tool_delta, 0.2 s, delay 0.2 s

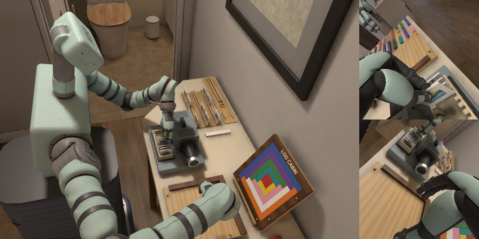R 115 841 478, 0 100 0, -9 0 100, 68, tips 13 -1 104, 18 80 105, 4 79 105. L -17 893 790, -9 99 -9, -29 6 95, 0, tips 12 -32 105, 17 -42 106, 4 -45 104. Base. Camera 1013, 3 71 71, 100 -5 0

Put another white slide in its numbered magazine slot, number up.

R500500500500500500501t500499501i500500500m500500500 L500499501495500485501t504490496i500505498m500504498 B500500500
